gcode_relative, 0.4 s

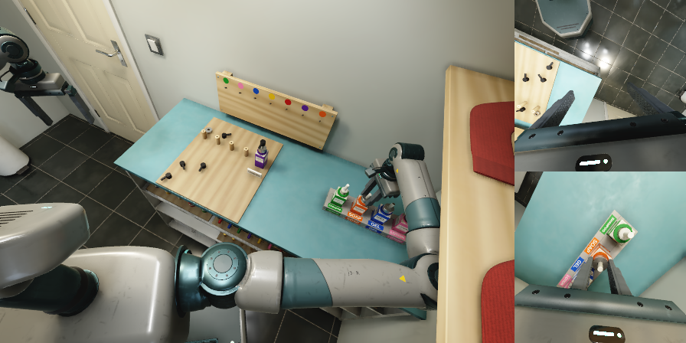R 334 -770 133, 0 0 -100, 100 -4 0, 35. L 640 288 307, 0 0 -100, 0 100 0, 128. Base. Camera -26 -279 894, 56 -9 -82, -11 -99 4

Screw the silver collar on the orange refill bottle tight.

T1 G91 G1 X0.0 Y0.1 Z-0.4 A0.0 B0.2 C-48.3 S28.0
